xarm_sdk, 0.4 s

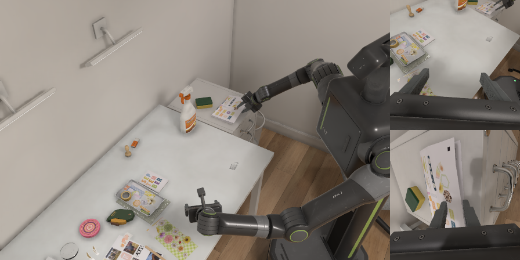R 244 -707 42, 43 -44 -79, -56 56 -61, 30. L 643 24 261, -7 -76 -64, -100 9 0, 100. Camera 813 808 1436, -14 -70 -70, -98 21 -2
right.set_servo_cartesian([244.0, -707.4, 42.4, -142.1, -0.3, -134.9])
right.set_gripper_position(233)
left.set_servo_cartesian([643.1, 24.1, 261.1, 179.8, -50.0, -94.7])
left.set_gripper_position(773)

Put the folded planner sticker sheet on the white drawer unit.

right.set_servo_cartesian([212.2, -675.4, 42.6, -142.2, -0.3, -132.9])
right.set_gripper_position(364)
left.set_servo_cartesian([642.9, 24.0, 261.3, 179.8, -50.0, -94.8])
